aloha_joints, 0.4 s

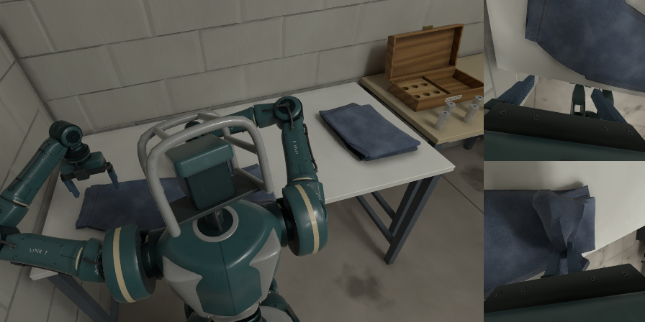R joints 115 13 -106 98 -71 101 79, 404 -78 925, 0 -40 -91, 1 -91 40, 11. L joints 119 71 -89 112 113 -115 46, 351 336 1020, -4 0 -100, 0 -100 0, 110. Torso joints 269. Base. Camera -371 0 1673, 73 -13 -67, -24 -97 -7
[2.083, 1.239, -1.545, 1.950, 1.967, -2.007, 0.805, 1.00, 2.013, 0.225, -1.851, 1.705, -1.235, 1.766, 1.370, 0.10, 0.269, 0.000, 0.000, 0.000]

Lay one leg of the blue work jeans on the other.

[2.085, 1.236, -1.543, 1.947, 1.969, -2.010, 0.805, 1.00, 1.987, 0.014, -1.972, 1.570, -1.215, 1.741, 1.395, 0.05, 0.268, 0.000, 0.000, 0.000]
